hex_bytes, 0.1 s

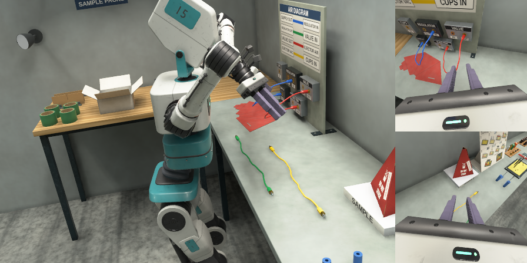R 230 515 1278, 57 70 -43, -61 1 -79, 32. L 237 527 1624, 61 70 38, 53 0 -85, 32. Base. Camera 795, -5 39 92, 99 12 0

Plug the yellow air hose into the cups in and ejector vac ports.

7FB7FE7FD800800800BF4800800800800800800BF48008007F0
